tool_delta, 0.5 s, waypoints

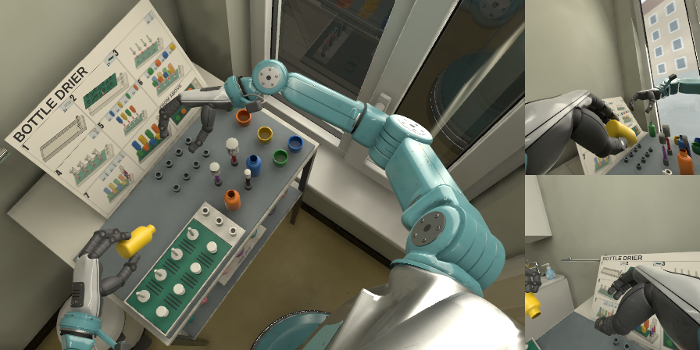R -162 827 395, -46 59 -66, -88 -23 41, 47, tips 15 16 125, 21 78 126, 4 78 126. L -241 821 171, 46 58 67, 37 56 -74, 29, tips 16 -24 124, 21 -67 126, 4 -69 125. Base. Camera 1035, 1 93 36, 100 -1 0

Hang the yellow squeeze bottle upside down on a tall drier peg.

R374495416520434497501t500499500i500500500m500500500 L510533509453449496485t501492498i500505499m500503499
